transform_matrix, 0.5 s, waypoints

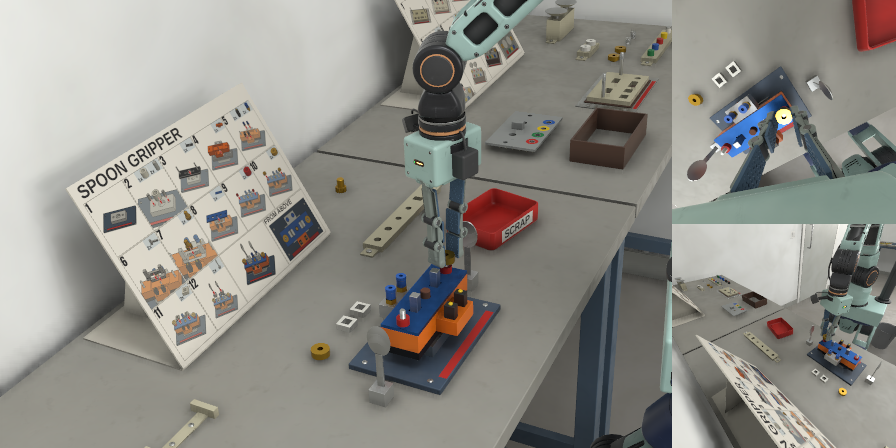R 407 -9 114, 0 0 -100, -49 -87 0, 25. Base. Camera 122 1139 814, 32 -82 -48, -94 -32 -8
matrix: 0.873 -0.487 -0.001 0.407 -0.487 -0.873 0.000 -0.009 0.000 0.001 -1.000 0.114; gripper: 0.025
base: 0.000 0.000 0.000

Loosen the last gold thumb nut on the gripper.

matrix: 0.948 -0.319 0.000 0.407 -0.319 -0.948 0.000 -0.008 0.000 0.000 -1.000 0.114; gripper: 0.015
